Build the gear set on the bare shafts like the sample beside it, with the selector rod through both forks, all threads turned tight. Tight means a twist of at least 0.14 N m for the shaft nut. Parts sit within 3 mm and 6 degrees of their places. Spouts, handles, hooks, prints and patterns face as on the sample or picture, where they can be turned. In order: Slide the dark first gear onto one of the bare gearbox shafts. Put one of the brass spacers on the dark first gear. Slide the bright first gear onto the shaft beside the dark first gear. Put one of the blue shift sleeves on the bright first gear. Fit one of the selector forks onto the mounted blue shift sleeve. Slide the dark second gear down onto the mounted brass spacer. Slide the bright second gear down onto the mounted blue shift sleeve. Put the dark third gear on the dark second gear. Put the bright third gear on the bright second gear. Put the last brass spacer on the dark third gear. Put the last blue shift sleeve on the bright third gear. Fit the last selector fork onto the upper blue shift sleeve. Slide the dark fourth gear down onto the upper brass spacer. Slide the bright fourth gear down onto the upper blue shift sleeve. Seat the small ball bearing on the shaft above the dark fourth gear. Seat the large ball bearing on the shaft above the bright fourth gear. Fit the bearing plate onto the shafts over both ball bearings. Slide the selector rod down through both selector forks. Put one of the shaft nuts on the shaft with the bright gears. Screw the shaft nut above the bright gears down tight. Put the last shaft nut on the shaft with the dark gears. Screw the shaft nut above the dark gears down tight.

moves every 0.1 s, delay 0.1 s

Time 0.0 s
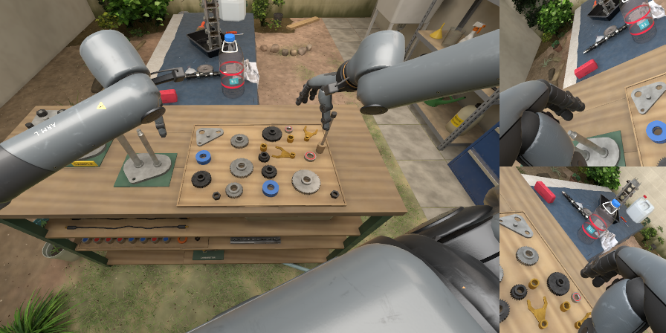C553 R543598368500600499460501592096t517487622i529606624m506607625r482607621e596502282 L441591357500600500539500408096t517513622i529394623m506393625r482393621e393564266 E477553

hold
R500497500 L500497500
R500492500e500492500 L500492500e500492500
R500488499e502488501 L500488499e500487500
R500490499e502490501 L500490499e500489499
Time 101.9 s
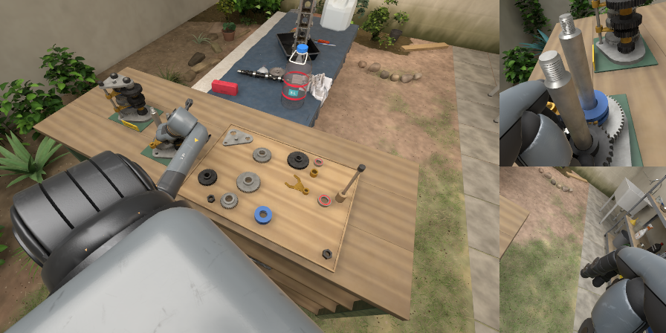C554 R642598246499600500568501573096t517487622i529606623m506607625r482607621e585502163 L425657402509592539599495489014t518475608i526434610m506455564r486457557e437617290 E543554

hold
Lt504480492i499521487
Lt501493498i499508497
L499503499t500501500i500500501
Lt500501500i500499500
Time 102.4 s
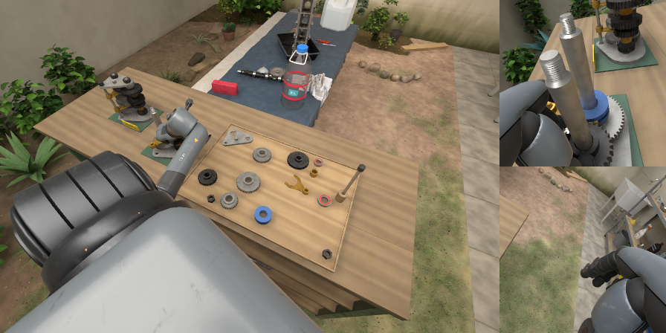C554 R642598246499600500568501573096t517487622i529606623m506607625r482607621e585502163 L425657402509592539599495489014t518476608i526434610m506455564r486457557e437617290 E543554

L499502499t500502500i500498500
L499502499t500503500i500497500
L499501500t500506501i501493500m500500502r500501501
L499499499t499510500i501488499m500501505r500501505
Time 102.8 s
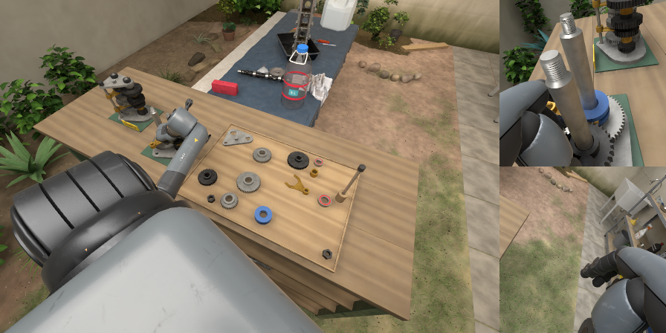C554 R642598246499600500568501573096t517487622i529606623m506607625r482607621e585502163 L425657401509592538599495489020t518480608i526430610m506455564r486457557e437617290 E543554

L499491497t499509499i501489498m500500506r500503507
L500480496t499505499i500495499m500500506r500502507
L500465494t500499500i500501500m500500506r500501505e494497499
L499453493t500497499e492496501
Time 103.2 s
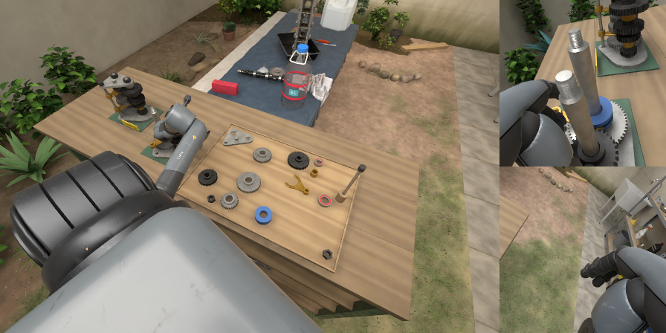C554 R642598246499600499568501573096t517487622i529606623m506607625r482607621e585502163 L425651400509592538599495489032t517487608i527421609m506456571r487460564e436617289 E543554

L499449492i500502500m500500503e493496504
L501450491t500501501i500499501r500500501e495497506
L512459489499501500500t500502501e499499504
L524475485499502500500e504502499
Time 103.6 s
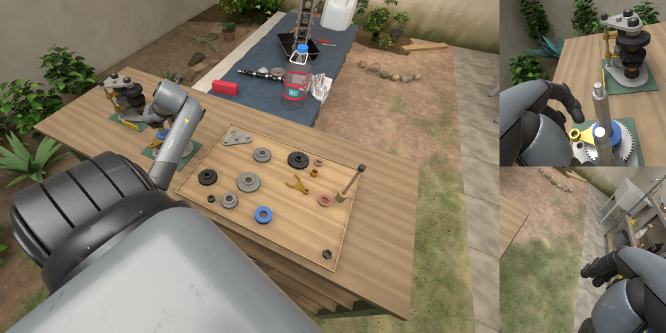C554 R642598246499600500568501573096t517487622i529606623m506607625r482607621e585502163 L426629396509592538599495489029t517485608i527422610m506456575r487460566e433615290 E543554

L535494482500503500500e508505490
L543510479500504500500e511508483
L545518478500505500500e511508480
L543521478500505500500e511507480
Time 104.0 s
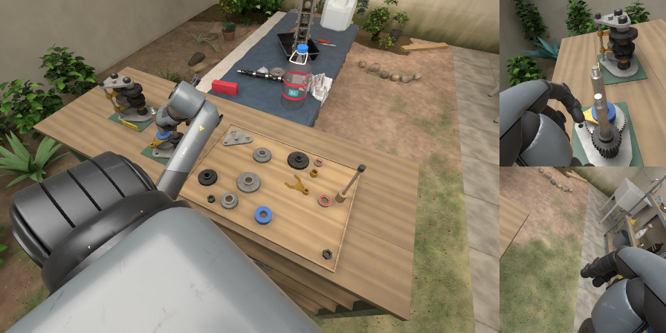C554 R642598246499600499568501573096t517487622i529606623m506607625r482607621e585502163 L442629387511592538599495484031t517486609i527421610m506456575r487460567e436618286 E543554

L542522479500505499500e510506481
L543524479499505499500e510505482
L542524480499505500500e510504484
L542525479500505500500e502501488
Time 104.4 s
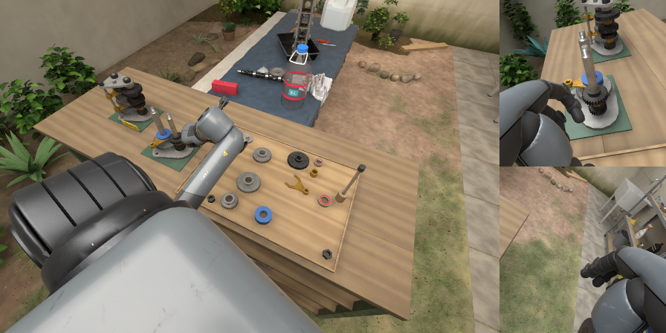C554 R642598246499600499568501573096t517487622i529606623m506607625r482607621e585502163 L461639378514592536597495476031t517486609i527421610m506456575r487460567e441620277 E543554

L541526479500505499500e496499493
L540526480500505499500e502501494
L540527480500505500500e505501496
L540528480500505500500e502500502
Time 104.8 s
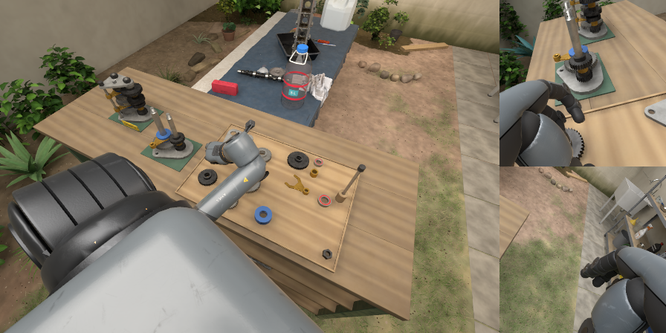C554 R642598246499600500568501573096t517487622i529606623m506607625r482607621e585502163 L480650368516592536595495469031t517486609i527421610m506456575r487460567e442621273 E543554

L537528481500504499500e503501503
L534529483499504499500
L524525488499504500500
L513520493e501500503
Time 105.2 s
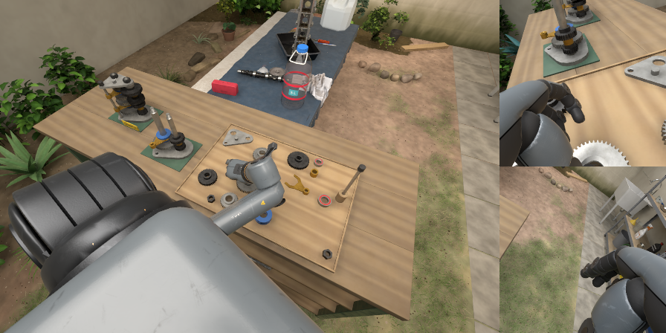C554 R642598246499600500568501573096t517487622i529606623m506607625r482607621e585502163 L495663360518592534593495463031t517486609i527421610m506456575r487460567e444621273 E543554

L505512497e496499505
L501504500500500499500
hold
hold
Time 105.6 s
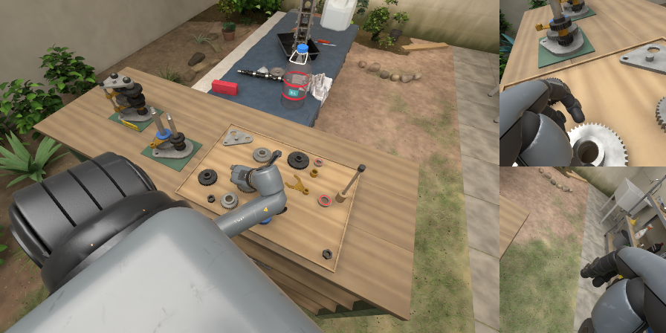C554 R642598246499600500568501573096t517487622i529606623m506607625r482607621e585502163 L498667359519592534593495462031t517486609i527421610m506456575r487460567e445621274 E543554

L500507498
L499514497
L499514498
L499512500
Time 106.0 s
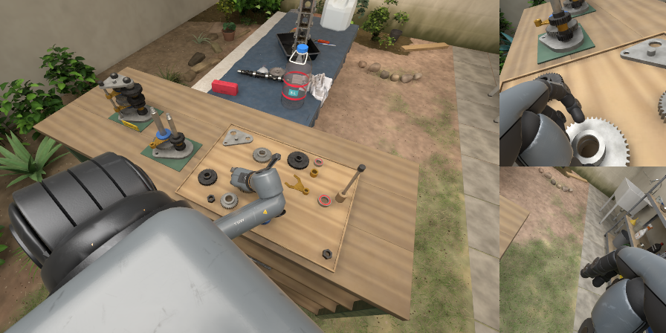C554 R642598246499600500568501573096t517487622i529606623m506607625r482607621e585502163 L497671359519592534593495462031t517486609i527421610m506456575r487460567e445621274 E543554

L500509500
L500506500
L500503500
hold
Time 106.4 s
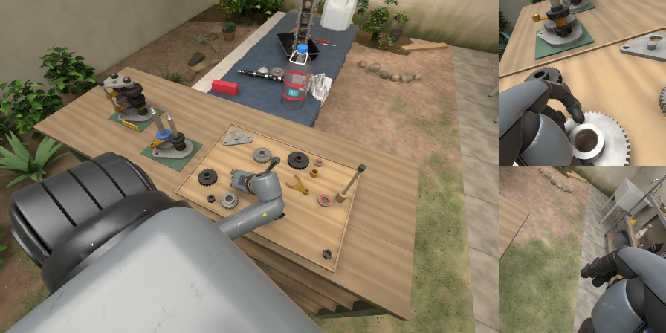C554 R642598246499600500568501573096t517487622i529606623m506607625r482607621e585502163 L498674359519592535592495462031t518486608i527421610m506456575r487460567e445622274 E543554

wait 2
Lt500494499i500506499
Lt500488499i499511499
Li499511499
Lt499492500i499505500
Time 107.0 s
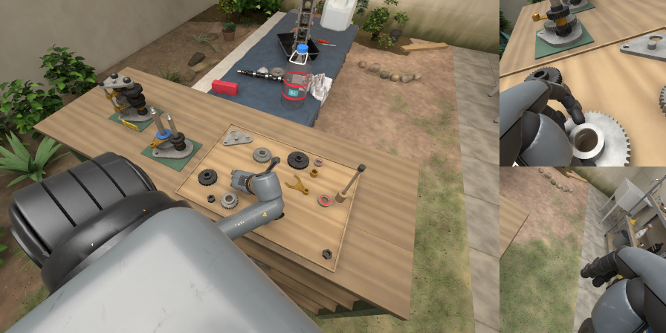C554 R642598246499600500568501573096t517487622i529606623m506607625r482607621e585502163 L498674359519592534592495462024t518481608i526427609m506456575r487460567e445622274 E543554

Lt500499499i500504498
Lt501489497i499514494m500500497r500500498
Lt502479492i498522488r500500497
Lt502476492i498523488m500500497
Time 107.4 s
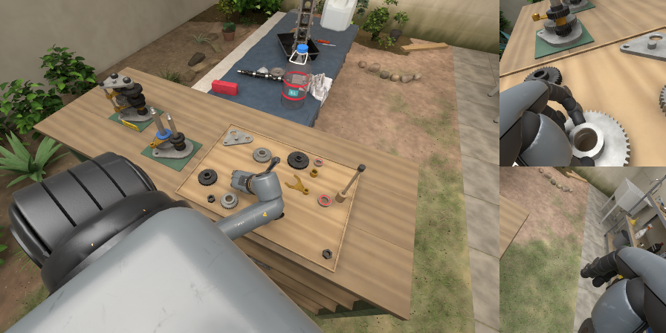C554 R642598246499600500568501573096t517487622i529606623m506607625r482607621e585502163 L498674359519592534593495462020t517479607i526429609m506456574r487460566e445622274 E543554

L500496500t503474491i498525487m500500497r500500497
L500485500m500500497r500500497
L499471502500501501500i498525486m500500497e495498502
L498460504501503500500t507474489m500500497r500500497e492497504
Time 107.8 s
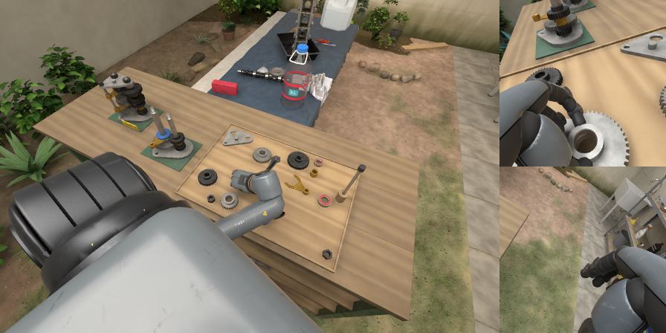C554 R642598245499600499568501573096t517487622i529606623m506607625r482607621e585502163 L497672358519592534593495463019t514479608i526430609m506456570r487460562e445622273 E543554

L494453506501505500500e490497505
L488450511500507500500m500500497r500499497e487496508
L483452517500508500500e484495511
L478458522500508500500m500500497r500499498e483493512
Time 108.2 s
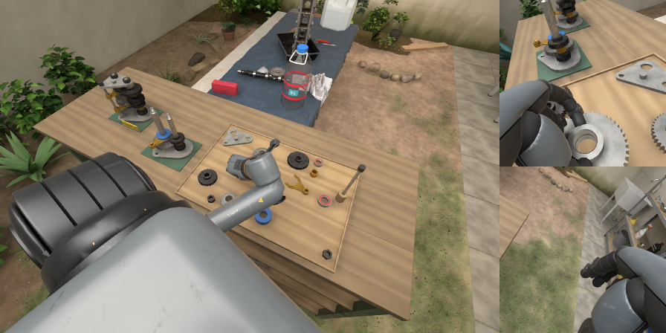C554 R642598246499600499568501573096t517487622i529606623m506607625r482607621e585502163 L495653362521592532590495456019t514478608i526430609m506456567r487460559e440620276 E543554

L474462525500509500500e481492512
L470466526501509500500e479491511
L466469527501509500500m500499499r500499499e478489510
L463472527500508500500e479488509
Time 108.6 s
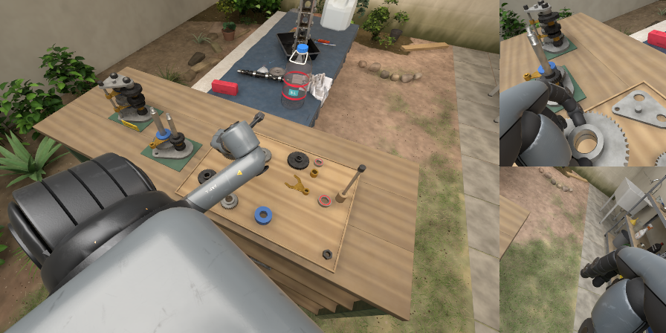C554 R642598245499600499568501573096t517487622i529606623m506607625r482607621e585502163 L484637372526592529583495444019t515478608i526430610m506456564r487459557e432617281 E543554

L461475528501508500500e479487507
L460478527501508500500e479487505
L458481526501508500500e480486504
L456483526501509500500e480486504
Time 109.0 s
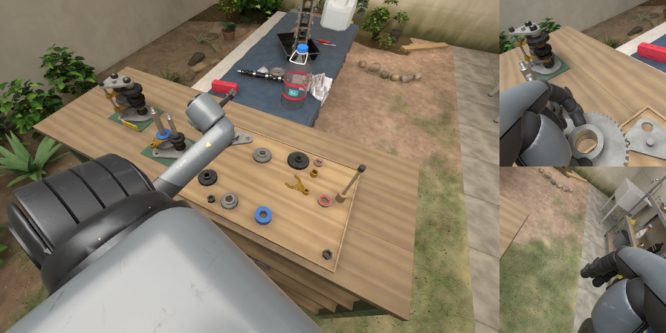C554 R642598245499600499568501573096t517487622i529606623m506607625r482607621e585502163 L468627384530592525574494433019t515478608i526430610m506455563r486458557e423611284 E543554

L456485524500509500500e482486504
L455486523500508500500e483485504
L453487522501508500500t508474488i498525485r500499500e484485504
L452489520501508500500e485485504
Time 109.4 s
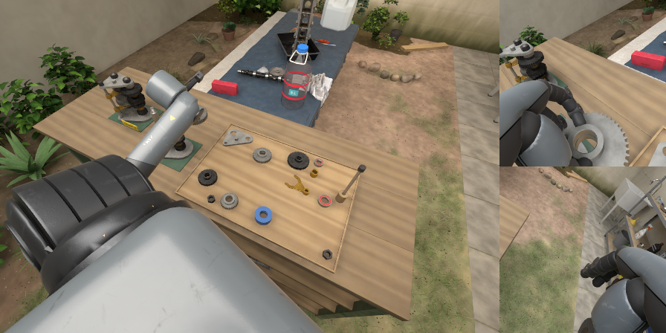C554 R642598245499600499568501573096t517487622i529606623m506607625r482607621e585502163 L446620397534592520563494423019t515478608i526430610m506455563r486458556e413603287 E543554

L452491519501508500500e486485505
L451492518501508501500e487484507
L451494515500508501500e488484507
L452497513500508500500e489485507
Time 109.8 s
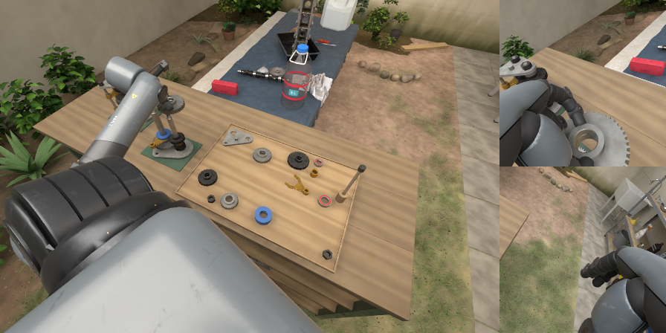C554 R642598245499600499568501573096t517487622i529606623m506607625r482607621e585502163 L427618405535592517553495416019t516478609i526430610m506455563r486457556e409598289 E543554

L461502509501505500500e493489506
L473507504501502500500
L485506501
L495502499500500501500
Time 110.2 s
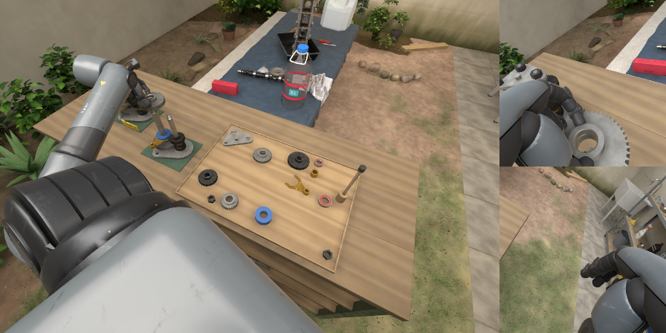C554 R642598245500600499568501573096t517487622i529606623m506607625r482607621e586502162 L411620410537592514546495411019t516478609i526430610m506455563r486457556e406593291 E543554

hold
hold
hold
hold
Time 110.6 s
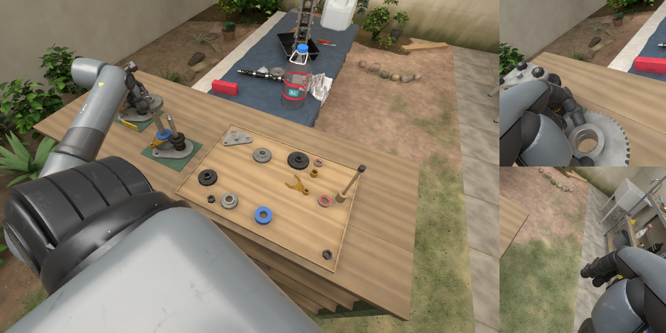C554 R642598245499600499568501573096t517487622i529606623m506607625r482607621e585502163 L409621410536592513546495411019t516478609i526430610m506455563r486457556e406593292 E543554

hold
L500496498
hold
hold
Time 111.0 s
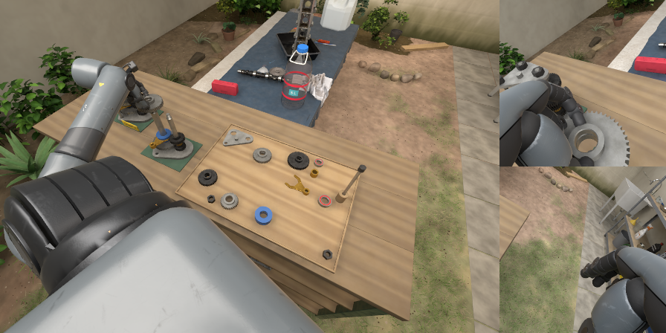C554 R642598245499600499568501573096t517487622i529606623m506607625r482607621e585502162 L409621410536592513546495411019t516478609i526430610m506455563r486457556e406593291 E543554

hold
L500504499
L500510499501500499500
L500512499
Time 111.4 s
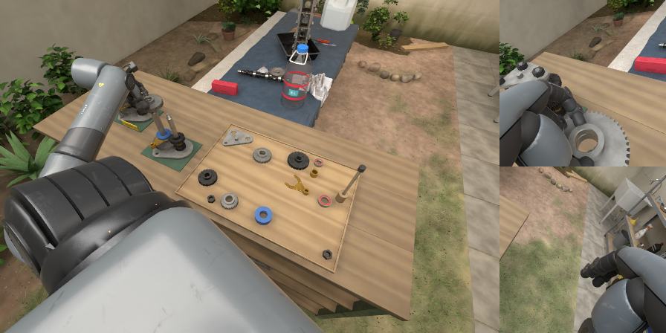C554 R642598245499600499568501573096t517487622i529606623m506607625r482607621e585502163 L409622410536592513546495411019t516478609i526430610m506455563r486457556e406594291 E543554

L500511499
L500511499
L501513499
L501518499
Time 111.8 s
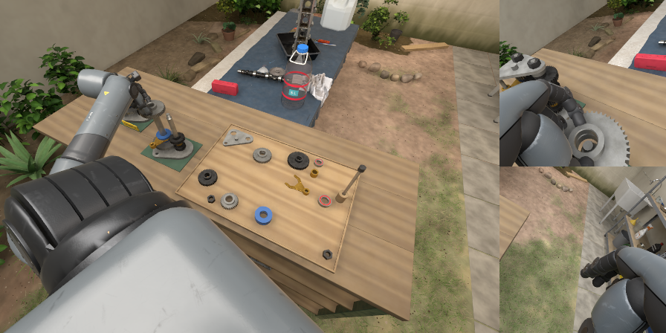C554 R642598245499600499568501573096t517487622i529606623m506607625r482607621e585502162 L409628410537592514546495411019t516478609i526430610m506455563r486457556e408596290 E543554

L500525499
L500532499
L500538499
L500537499t507474488
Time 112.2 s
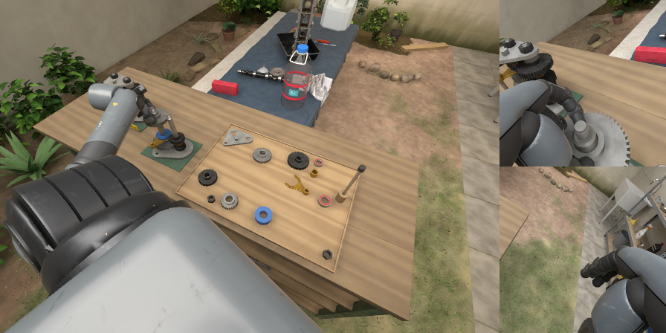C554 R642598245499600499568501573096t517487622i529606623m506607625r482607621e585502163 L409640410537592514546495411020t517479608i526430610m506455563r486457556e410599290 E543554

L500532498
L501522498
L501513499
L501507499
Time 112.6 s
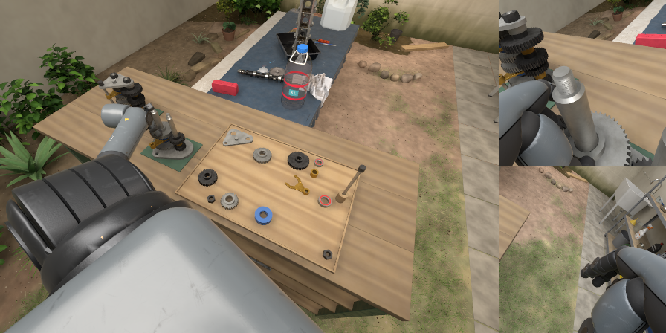C554 R642598245499600499568501573096t517487622i529606623m506607625r482607621e585502162 L409655410537592514546495411020t518479609i526430610m506455563r486457556e415603291 E543554

L501504499
L501502498
hold
L501501499
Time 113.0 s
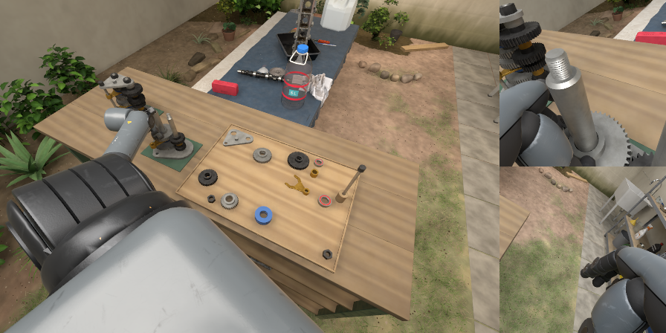C554 R642598246499600500568501573096t517487622i529606623m506607625r482607621e585502163 L409658410537592515546495411020t518479608i526429610m506455563r486457556e415603292 E543554

hold
L501503499t504480493i498520490
L501502499t501493498i499508497
Lt500501500i500499500
L501501499i500499500
L501500499t500502500i500498500
Lt500503500i500498500
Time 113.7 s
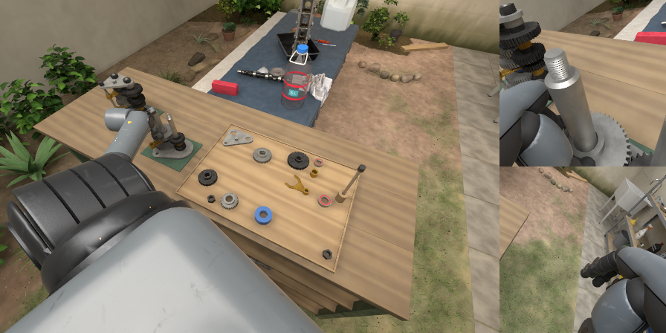C554 R642598246499600500568501573096t517487622i529606623m506607625r482607621e585502163 L409658410537592515546495411022t518480608i526428610m506455563r486457556e415603292 E543554

L500499499t500506500i500495500m500501502r500501502
Lt500506501i501493500m500501505r500501505
L499497500t500503500m500500506r500501505
L498491499i500498500m500500506r500501505
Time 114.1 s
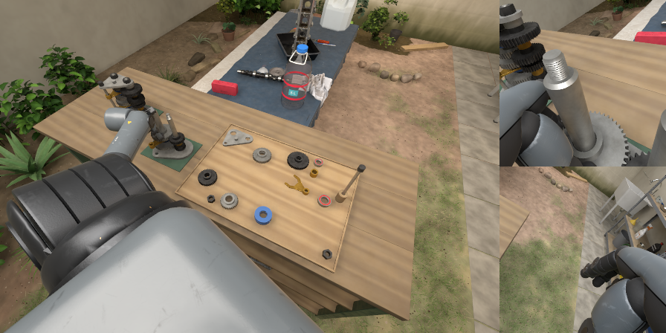C554 R642598246499600500568501573096t517487622i529606623m506607625r482607621e585502163 L409657410537592514546495411029t518485608i527423610m506456565r487458559e415603292 E543554

L496481498i500501500m500500506r500501505
L494467497m500501505r500501504
L493456497r500501503e483486495
L493451497m500500502
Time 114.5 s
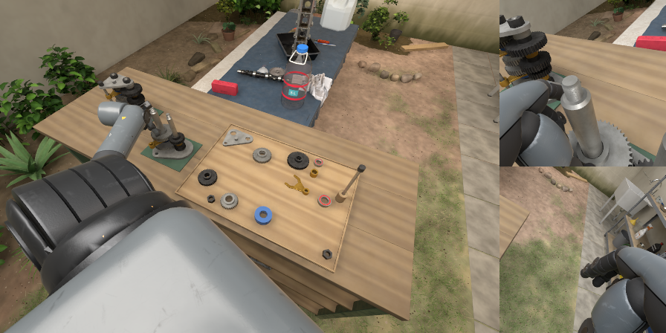C554 R642598245499600499568501573096t517487622i529606623m506607625r482607621e585502163 L407649409537592515546495411031t518486608i527421610m506456573r487459565e412601290 E543554

L494451495t500498499i500502499
L499458488t500496499i500504499m500499500
L506469478t500498500i500502500m500500501
L516487469
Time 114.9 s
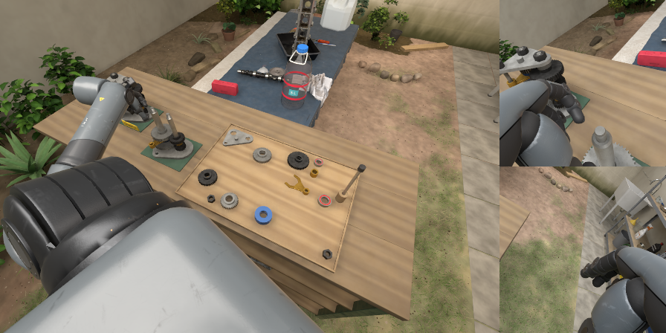C554 R642598246499600499568501573096t517487622i529606623m506607625r482607621e585502163 L406628406537592515546496411028t518484608i527423609m506456575r487460566e406595287 E543554

L525503462i500499500
L531512461
L533516464
L535519467m500500499
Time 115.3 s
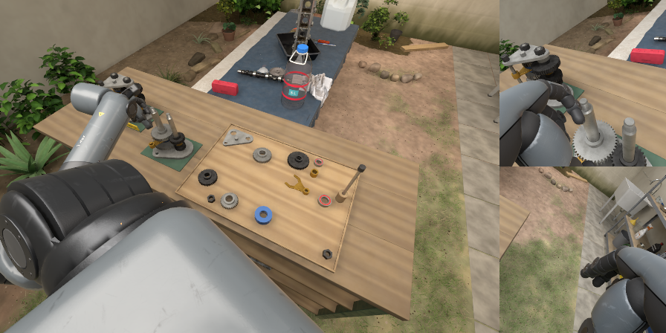C554 R642598246499600500568501573096t517487622i529606623m506607625r482607621e585502163 L415627391537592515546496411027t518483608i527424609m506456575r487460566e407599272 E543554

L536520471e513509472
L537523473
L537524475499501500500
L538526477499502500500
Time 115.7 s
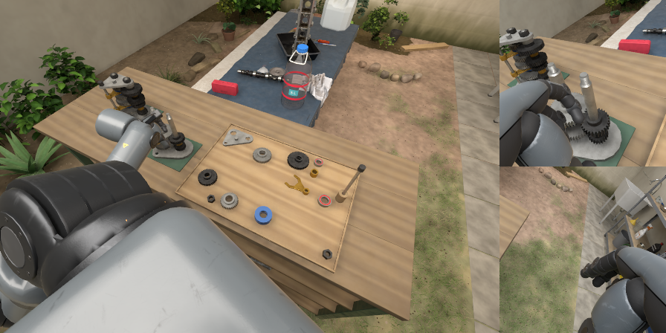C554 R642598246499600499568501573096t517487622i529606623m506607625r482607621e585502163 L431636377537592515546496411027t518483608i527423609m506456575r487460566e413604258 E543554

L538528481500503500500
L538532484500504500500e512504488
L534534487499504500500e504500494
L528537491499503499500e502501499
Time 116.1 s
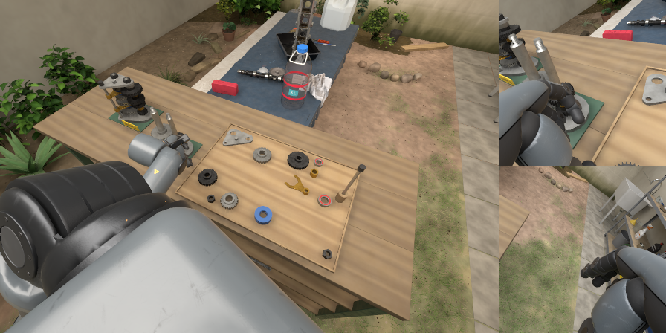C554 R642598246499600500568501573096t517487622i529606623m506607625r482607621e585502163 L448649368537592513543496410027t518483608i527423609m506456575r487460566e421608251 E543554

L522538495500503499500e501502503
L513532497500503500500e501503504
L506523499e503503503
L502513499
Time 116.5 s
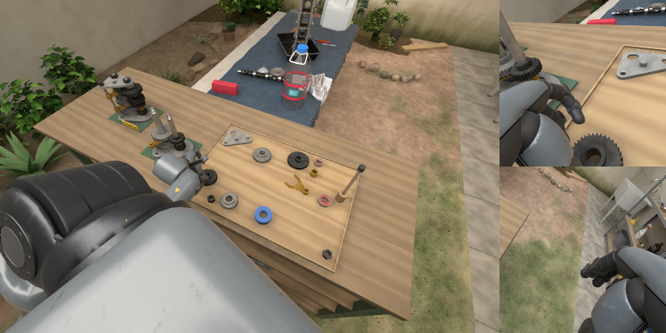C554 R642598246499600500568501573096t517487622i529606623m506607625r482607621e585502163 L457664365538592511538495408027t518483608i527423609m506456575r487460566e422609251 E543554

hold
hold
hold
hold
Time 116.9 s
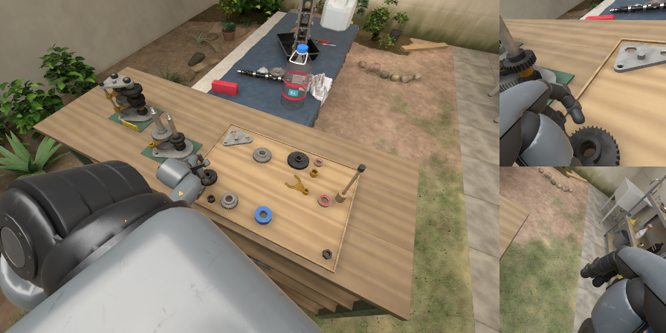C554 R642598246499600500568501573096t517487622i529606623m506607625r482607621e585502163 L458668365538592510538495408027t518483608i527423609m506456575r487460566e423609251 E543554

hold
L500500501
L500500502
hold
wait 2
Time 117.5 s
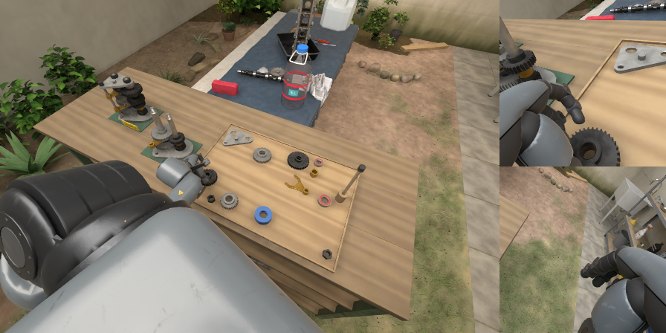C554 R642598246499600500568501573096t517487622i529606623m506607625r482607621e585502163 L458668365538592510538495408027t518483608i527423609m506456575r487460566e423609252 E543554

L500507499
L501513499
L501514499e502502502
L500512499e498500503
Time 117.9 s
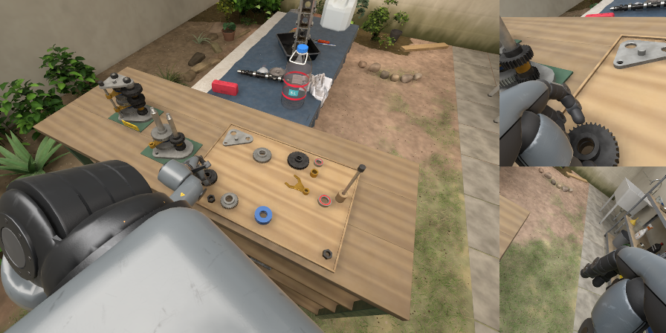C554 R642598246499600500568501573096t517487622i529606623m506607625r482607621e585502163 L458671365538592510538495408027t518483608i527423609m506456575r487460566e424610252 E543554

L499509500e498500502
L500506500
hold
L500502499t499501500
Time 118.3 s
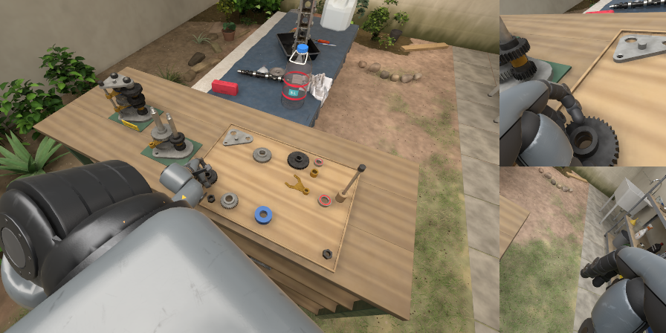C554 R642598246499600500568501573096t517487622i529606623m506607625r482607621e585501163 L458674365538592511538495408027t518483608i527423609m506456575r487460566e424610253 E543554

hold
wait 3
Lt500498500i500502501
L500502500t500492500i499508500
Lt500488500i499512500
